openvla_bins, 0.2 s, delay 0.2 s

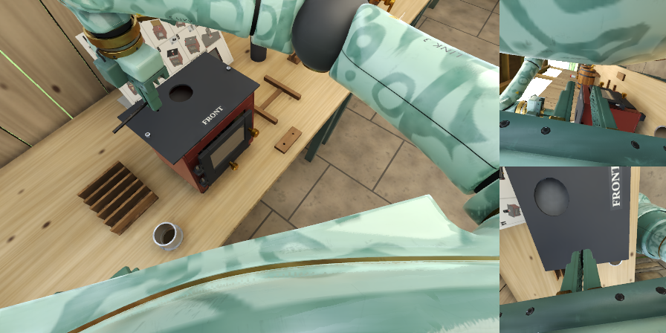R -185 -124 449, 1 44 90, 81 53 -27, 4. L -178 164 347, 76 -59 28, 0 44 90, 24. Base. Head -14 64. Camera 658, 0 -44 -90

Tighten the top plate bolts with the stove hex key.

123 139 134 128 133 136 1 128 128 128 128 128 128 56 128 128 128 128 128
